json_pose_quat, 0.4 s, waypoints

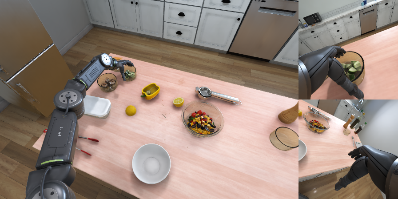R 347 36 1216, 0 0 -100, 100 0 0, 81, tips 13 -10 103, 18 89 104, 3 90 105, -11 90 102, -24 88 86. L 432 778 988, 33 -24 -91, -64 -77 -3, 81, tips 13 24 96, 17 -100 97, 3 -101 99, -10 -102 95, -24 -98 78. Camera 299 104 1651, 21 54 -81, 92 -39 -3
{"right": {"position": [0.347, 0.036, 1.216], "rotation": [0.000, -0.707, -0.707, 0.001], "gripper": 0.081, "thumb": [0.013, -0.010, 0.103], "index": [0.018, 0.089, 0.104], "middle": [0.003, 0.090, 0.105], "ring": [-0.011, 0.090, 0.102], "little": [-0.024, 0.088, 0.086]}, "left": {"position": [0.432, 0.778, 0.988], "rotation": [0.057, 0.918, -0.337, 0.200], "gripper": 0.081, "thumb": [0.013, 0.024, 0.096], "index": [0.017, -0.100, 0.097], "middle": [0.003, -0.101, 0.099], "ring": [-0.010, -0.102, 0.095], "little": [-0.024, -0.098, 0.078]}}

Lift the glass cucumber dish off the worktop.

{"right": {"position": [0.346, 0.036, 1.216]}, "left": {"position": [0.432, 0.779, 0.986], "rotation": [0.057, 0.919, -0.336, 0.200], "thumb": [0.013, 0.022, 0.097], "middle": [0.003, -0.101, 0.098], "ring": [-0.011, -0.102, 0.095]}}
